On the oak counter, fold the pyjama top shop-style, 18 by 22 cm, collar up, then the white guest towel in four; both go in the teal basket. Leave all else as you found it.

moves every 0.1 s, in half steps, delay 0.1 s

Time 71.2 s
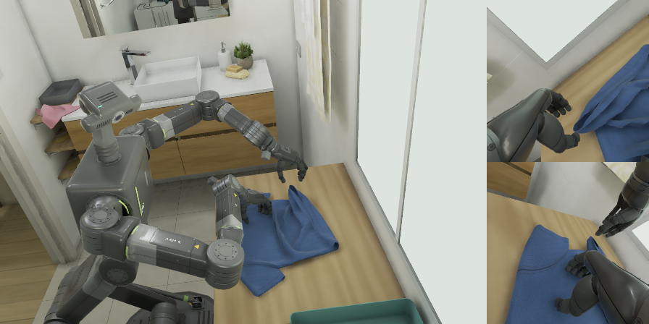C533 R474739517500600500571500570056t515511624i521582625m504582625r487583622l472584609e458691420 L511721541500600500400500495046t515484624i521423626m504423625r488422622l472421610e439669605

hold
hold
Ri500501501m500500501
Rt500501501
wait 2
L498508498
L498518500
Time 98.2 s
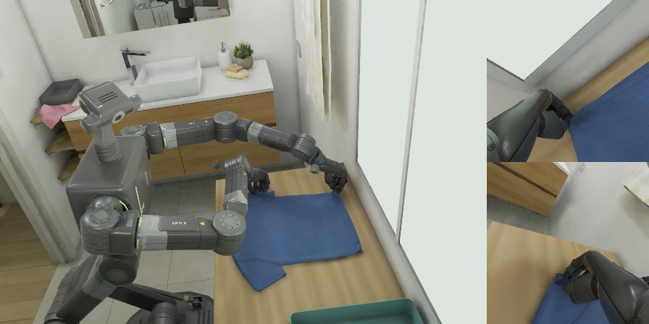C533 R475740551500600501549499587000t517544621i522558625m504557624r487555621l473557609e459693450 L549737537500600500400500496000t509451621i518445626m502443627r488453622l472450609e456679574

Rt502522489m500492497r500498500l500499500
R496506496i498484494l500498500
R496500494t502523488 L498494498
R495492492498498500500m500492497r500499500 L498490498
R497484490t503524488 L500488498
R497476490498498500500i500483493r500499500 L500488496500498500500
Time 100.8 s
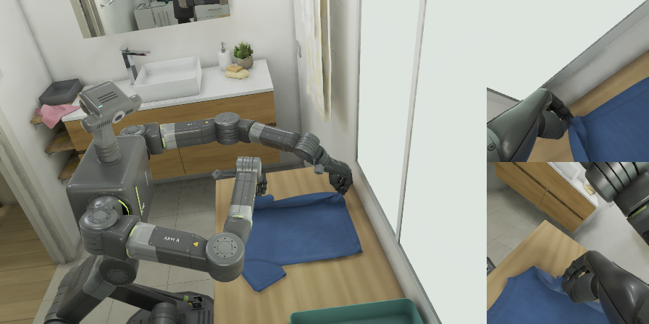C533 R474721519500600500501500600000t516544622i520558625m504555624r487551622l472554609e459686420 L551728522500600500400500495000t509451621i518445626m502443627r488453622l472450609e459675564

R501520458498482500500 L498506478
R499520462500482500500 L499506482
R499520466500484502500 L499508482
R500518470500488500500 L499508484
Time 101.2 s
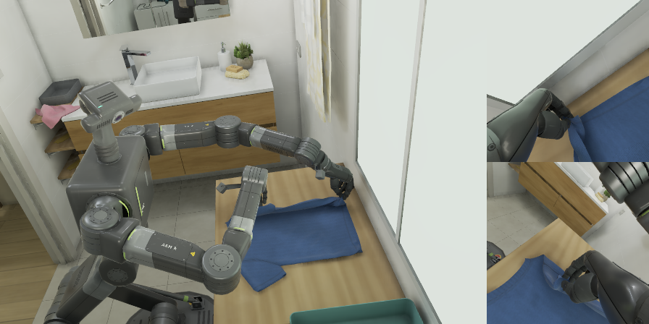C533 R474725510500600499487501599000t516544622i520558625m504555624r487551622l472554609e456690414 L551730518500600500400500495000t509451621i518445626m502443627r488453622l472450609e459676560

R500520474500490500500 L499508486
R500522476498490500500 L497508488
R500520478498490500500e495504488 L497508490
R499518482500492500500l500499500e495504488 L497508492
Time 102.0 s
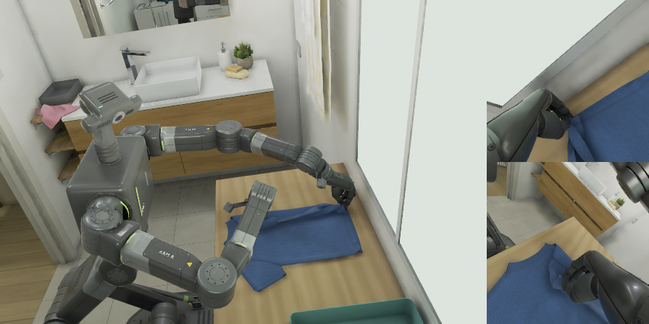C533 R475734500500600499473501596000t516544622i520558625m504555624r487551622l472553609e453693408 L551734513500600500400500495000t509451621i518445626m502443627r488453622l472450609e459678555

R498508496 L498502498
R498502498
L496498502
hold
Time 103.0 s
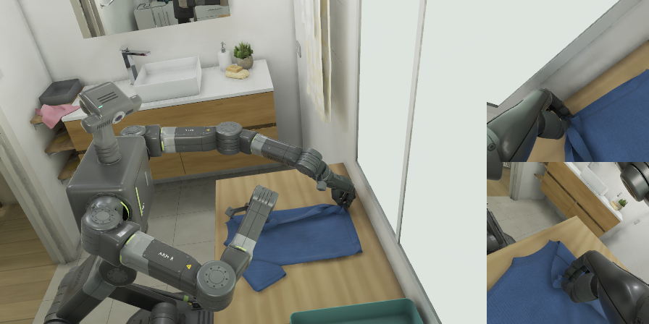C533 R475737499499600499471501596000t516544622i520558625m504555624r487551622l472553609e452695408 L551736513500600500400500495000t509451621i518445626m502443627r488453622l472450609e459679555

hold
Rt502524488m501493497
Rt501517493i500486495m501496498r500502500l500502500 Lt508485493i502516493m502510495r500498500l500498500
Rt499499499i500498498m500504500r500508500l500506500 Lt507503501i503503498m502501498r499489501l499492500
R498498500502498498500t498492502i500500499m500503501l499507500 Lt506510503i502500499r500490500l500493500
Rt498484502i500507500m500509501r501508499l499511500 Lt505517503i500493499m501497498r500487501l500489500
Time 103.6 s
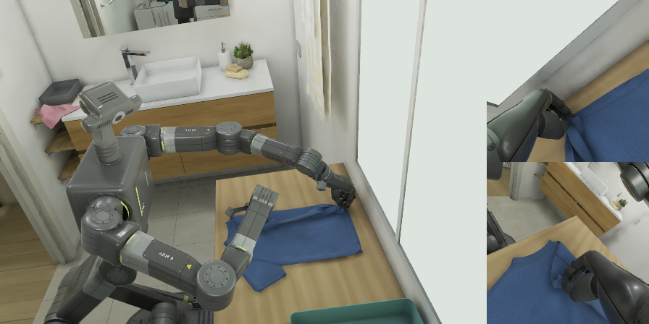C533 R475737499499600499471501596000t517544622i521558626m504556625r487554622l472555609e453695408 L551736513500600500400500495000t510452621i521445626m503441627r488449622l472448609e459679555

R498496498t499487503i500504501m500504501r500504500l500506500 Lt505513504i500496500m500500499r500497499l500495500
Rt500489501i500507501m500507500r500508500l500508500 L498496500t502513501i500492500m500494500r500494499l500492500
R500494498t500490500i500509500m500509500r500510501l500510500 L498496500500500502500t500511500i500490500m500490500r500492499l500489500
R500490498500502500500t500493500r500509500l501509500 L498492500i500490500m500490500r500491500l500489500
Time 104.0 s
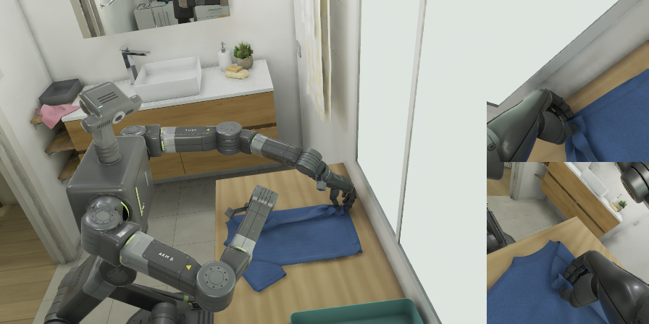C533 R475736499500600500471500596019t515529625i521563626m504563626r488563621l472565609e452695407 L551736513500600500400500495014t516469625i521439625m504440625r487439622l472438609e459679555

R500486498t500496500 L498486500500500500500i500494500r500493500l501493500e502488496
R498478496500502500500 L498476500r500497500
R498468494500504500500r500501500 L498470500
R498460494500506500500 L498462500
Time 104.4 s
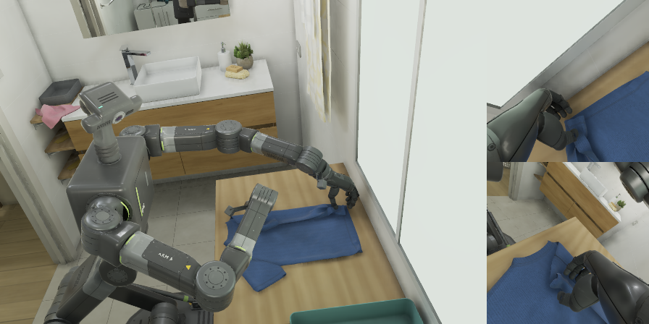C533 R475734498500600500472500596034t515523625i521571625m504571626r488571621l473574609e452694407 L551733512500600500400500495032t515477624i521430625m504430625r487429621l473427610e460677554

R498456494500506500500 L498456498
R497452492500506500500 L500452498
R499450492500506500500 L500450498
R500468496 L498468498
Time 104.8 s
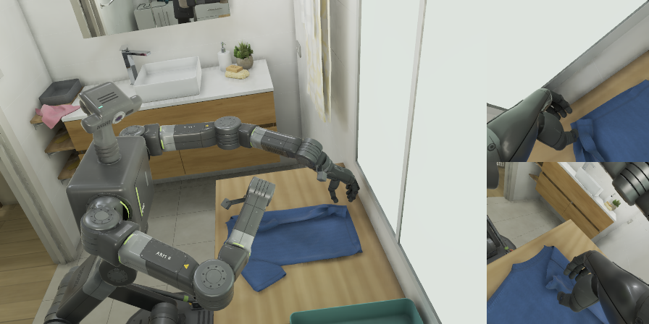C533 R475725497500600500476500597034t515522625i521571625m504571626r488572621l473574609e453690405 L551725512500600500400500495032t515477624i521430625m504430625r487429621l473427610e460673554

hold
R498498500
hold
hold
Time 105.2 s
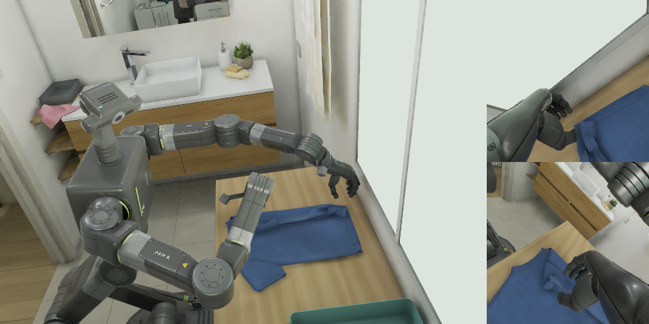C533 R475722496500600500477500597034t515522625i521571625m504571626r488572621l473574609e453688404 L551721512500600500400500495032t515477624i521430625m504430625r487429621l473427610e460671554

R496498500 L496496500
R492498501 L492496501 B502500500
R488498501 L488496501 B505500500
R486498501e498494496 L484498501 B507500500
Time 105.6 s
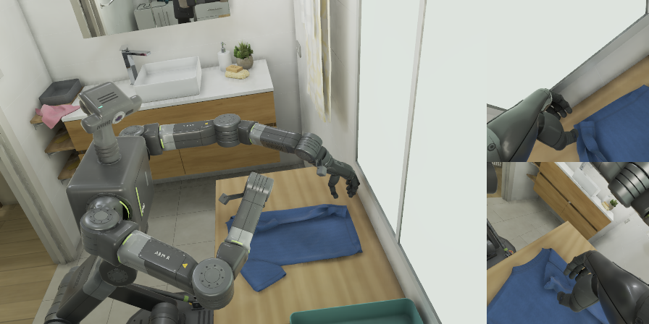C533 R475721496500600500477500597034t515522625i521571625m504571626r488572621l473574609e453688404 L551721511500600500400500495032t515477624i521430625m504430625r487429621l473427610e460671555

R484500501e498494494 L482500501 B509500500
R476498500 L476498502 B511500500
R472498500 L472498500 B512500500
R472498500 L470498498 B514500500
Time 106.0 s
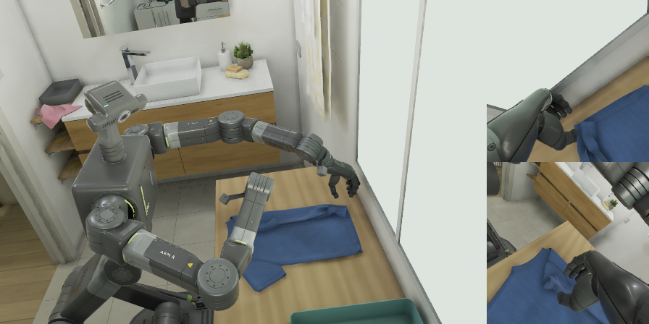C533 R475722496500600500477500597034t515522625i521571625m504571626r488572621l473574609e456687402 L551721512500600500400500495032t515477624i521430625m504430625r487429621l473427610e463671559

R470498500 L468498501 B515500500
R468500499 L468498501e496492526 B515500500
R466498499 L468498499 B515500500
R466498499 L466496499 B516500500
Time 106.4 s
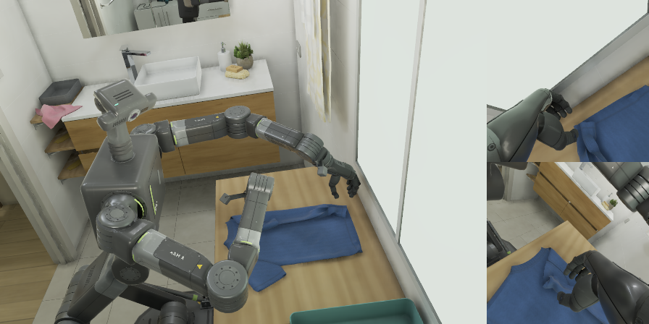C533 R476722496500600500477500597034t515522625i521571625m504571626r488572621l473574609e461688401 L552721512500600500400500495032t515477624i521430625m504430625r487429621l473427610e469670566

R468496501 L468496501 B515500500
R470498500 L470498500 B514500500
R472498500 L472498500 B513500499
R474498500 L474496500 B512500499
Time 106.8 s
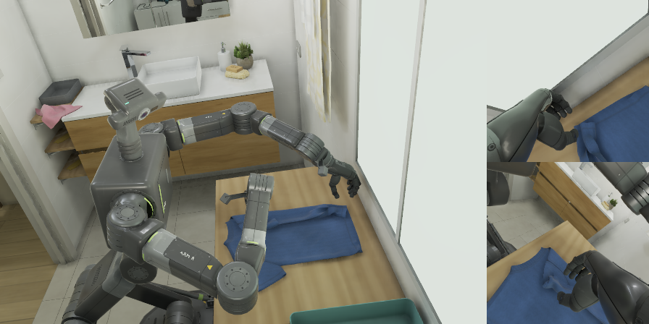C533 R476721496500600500477500597034t515522625i521571625m504571626r488572621l473574609e467688399 L552721512500600500400500495032t515477624i521430625m504430625r487429621l473427610e474670571

R480498500 L480498500 B510500500
R482498499 L482498499 B508500501
R486498499 L486498501 B506500500
R490498501 L490496501
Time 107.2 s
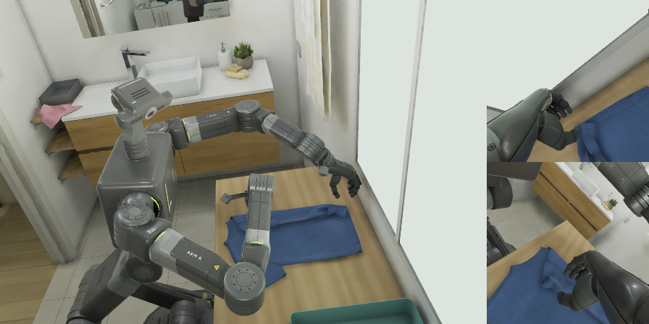C533 R476721496500600500477500597034t515522625i521571625m504571626r488572621l473574609e471689399 L552721512500600500400500495032t515477624i521430625m504430625r487429621l473427610e478669574

L494496500
hold
hold
hold
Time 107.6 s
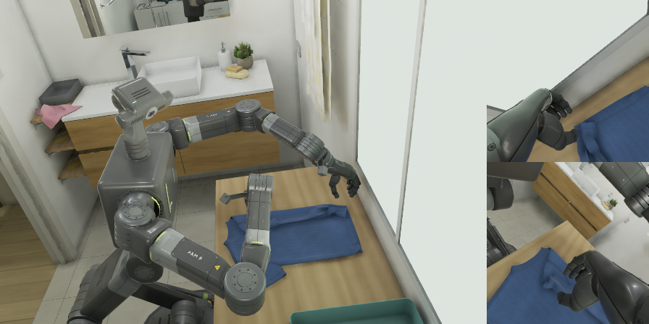C533 R476721496500600500477500597034t515522625i521571625m504571626r488572621l473574609e471689398 L552721512500600500400500495032t515477624i521430625m504430625r487429621l473427610e479669574

R500500502t500502500i500499500m500498500r500499500l500499500 L498500500500508500500t500499500m500501500r500501500
R498502504t500504500m500499500r500498500l500498500 L496502500500516500500t500497500i500501500l500501500
R498504506t501509498i500496499m500498499 L496502502500522500500t500492499i500503500
R498504506t500500499i500499500m500499500 L496502502500526500500t500499500i500500501
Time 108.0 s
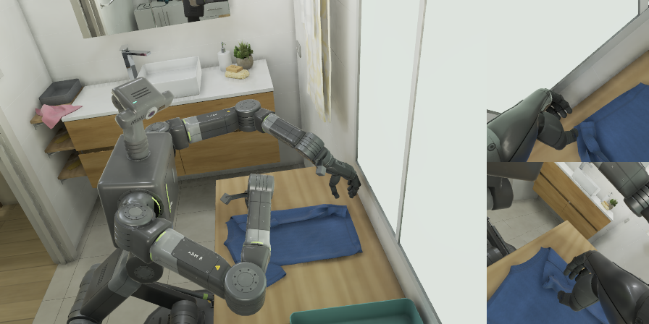C533 R476722496500600500477500597030t515525625i521570625m504570625r488570621l473572609e471689399 L552722512500600500400500503030t515475624i521430625m504431625r488430621l473427610e478670575

R498504506500502500500t500498500 L496504500500528500500t500502500i500500501
R498504506 L496506500500530500500i500499500
R498504506 L496504502500534498500
R498504506 L496504500498536498500
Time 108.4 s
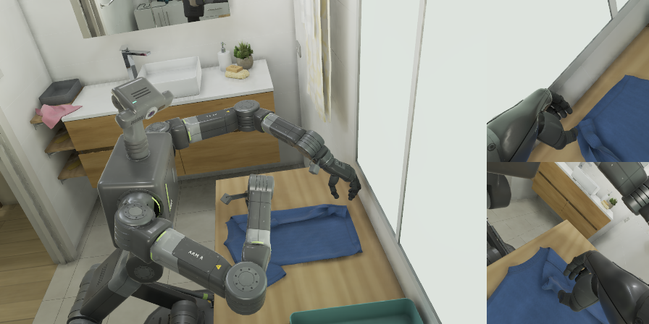C533 R476723497500600500478500598030t515525624i521570625m504569625r488570621l473572609e472690400 L551723512500600501403499524029t515475624i521431626m504431625r488430621l473428610e477672578

R499506508 L494506500498536500500
R499506508500502500500 L494506500500536500500
R499506508 L494506500500538500500e497506506
R498506506 L494506500500540500500
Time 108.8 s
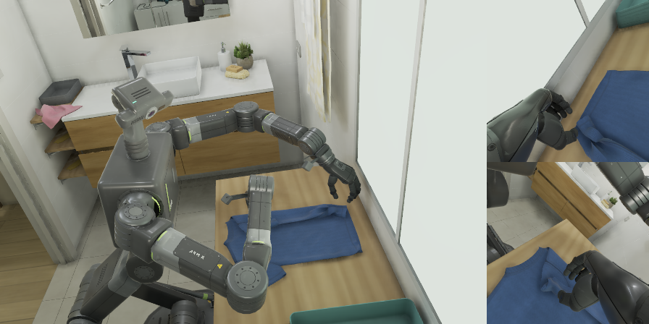C533 R476725499500600500479500598030t515525624i521570625m504569625r488570621l473572609e472691401 L550725512500600500413500549030t515475624i521430625m504431625r488430621l473428610e476674582

R498506506 L496506500500540500500
R499506508500502500500 L496506500500540500500
R499506508 L496506500500540500500
R498506506 L494506500500540500500
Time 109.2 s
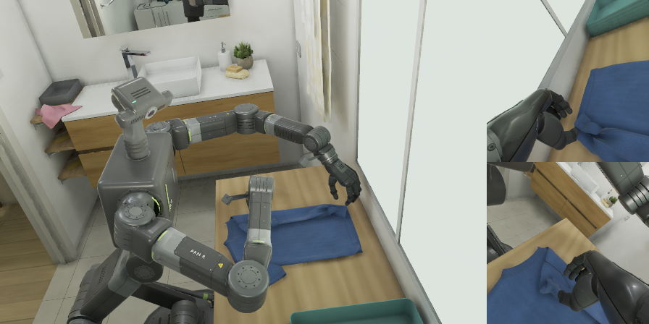C533 R476726501500600500480500598030t515525624i521570625m504569625r488570621l473572609e472691402 L550726512500600500430500571030t515475624i521430625m504431625r488430621l473428610e476676582

R498506506 L494506498500538500500
R498506506500502500500 L494504498500536498500
R498506506 L494506500500534498500
R498504506 L494506500500532500500
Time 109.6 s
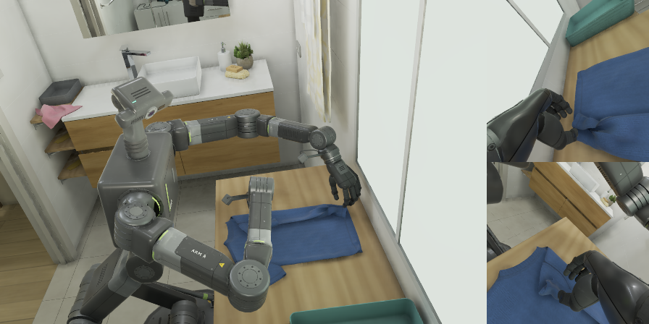C533 R476728502500600500481500598030t515525624i521570625m504569625r488570621l473572609e473692403 L549728512500600500452500588030t515475624i521430625m504431625r488430621l473428610e476680579

R498504506 L496504500500530500500
R498504506 L496504500500528500500
R498504504500502498500 L496504500500524500500
R498502504 L496502500500520500500
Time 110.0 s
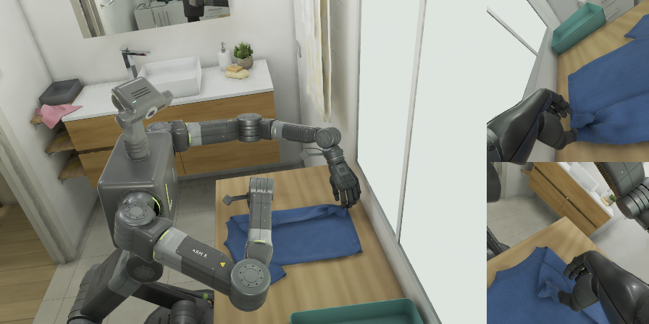C533 R477729503500600500481500598030t515525624i521570625m504569625r488570621l473572609e473693404 L549729512500600500471500596030t515475624i521430625m504431625r488430621l473428610e477682575

L498500500500512500500
hold
L498496500
hold
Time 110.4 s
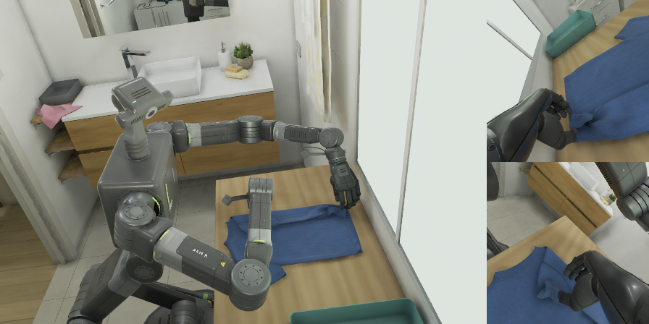C533 R477730504500600500482500598030t515525624i521570625m504569625r488570621l473572609e473693405 L549730512500600499478501598030t515475624i521430625m504431625r488430621l473428610e478683572

hold
R496512498 L498510502
R496524498 L498522502
R494530498 L498528500502500500500
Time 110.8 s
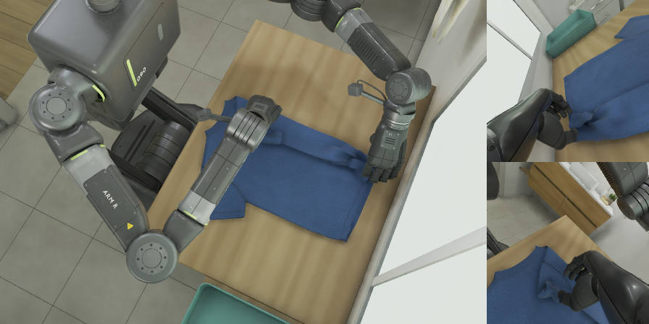C569 R496761371500600500531500595030t515525624i521570625m504569625r488570621l473572609e447723285 L564761344500600500527500596030t515475624i521430625m504431625r488430621l473428610e531712430

R494524502 L498524501e498506497
R494518502 L497518502
R496512501 L499510503
R498506501 L498504501
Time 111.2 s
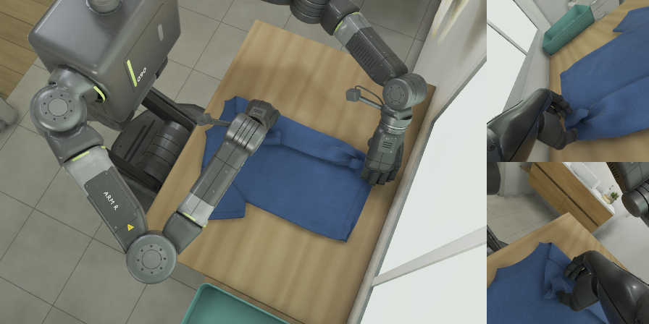C569 R496766371500600500531500595030t515525624i521570625m504569625r488570621l473572609e445726285 L564766344500600500527500596030t515475624i521430625m504431625r488430621l473428610e530714430

hold
hold
Rt500502500i500497500m500498500r500498500l500497500 Lt500498500i500503500m500502500r500502500l500502500
Rt500503500i500498500r500494500l500494500 Lt500496500m500501500r500506500l500506500
R497498499t501510498i500495499m500497499r500494500l500494500 Lt501487497i500507498m500503499
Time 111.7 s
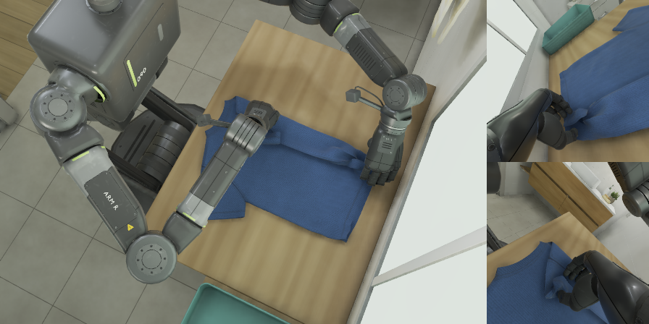C569 R496767371500600500531500595028t515525624i521568625m504568625r488569621l473570609e445727285 L564766344500600500527500596028t515475624i521432625m504432625r488431621l473429610e530715429

Rt500502500i500499500m500499500r500498500l500498500 Lt502479494i500511497m500506498r500505500l500505500
Rt500498500r500502500l500503500 Lt501485496i500508498m500505499l500503500
Rt499498501i500499500m500498500r500501500l500501500 Lt501491497i500505499m500504499r500503500l500503500
Rt500503500m500499500r500496500l500496500 Li499503499m500503500r500503500l500503500
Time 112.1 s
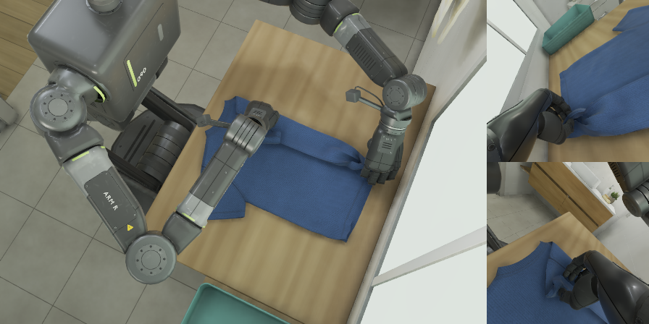C569 R496767370500600500531500595023t515528624i521566625m504567625r488566621l472568609e445727285 L564766344500600500527500596003t517457620i521441623m504437624r488437621l473435610e530715429

Rt501512497i500494499m500497499 Lt499500500i500502500r500503500l500503500
Rt502519494i500491497m500495498r500496500l500496500 Lt499503502i500501501m500501501
Rt502517494i500491497m500494498r500498500l500498500 Lt499501501i500502500r500502500l500502500
R497498499t501513495i499492498m500495499r500498500l500498500 L497498499t500498500i500503499m500502500r500502500l500502500
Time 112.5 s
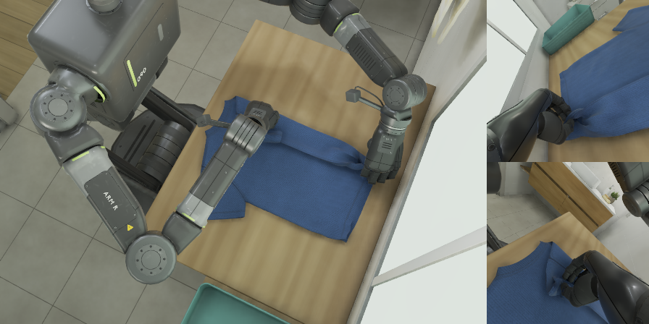C569 R496767370500600500531500595003t516543620i521559623m504562624r488561621l472563609e445727285 L564766344500600500527500596003t516458621i521442624m504439624r488441621l472439610e530715429

Rt501511495i499492498m500496499r500498500 Lt500495499i500504499m500503500r500502500l500503500
R497498499t502514494i499489497m500495499r500498500l500498500 Lt501490496i500507498m500504499r500502500
R497498499t502513494i500488496m500495499r500497500l500498500 L497498499t501486494i499509497m500505498r500502500
R497498499t502515493i500487495m500495499r500497500l500497500 Lt502481491i499512495m500506497r500502500l500502500
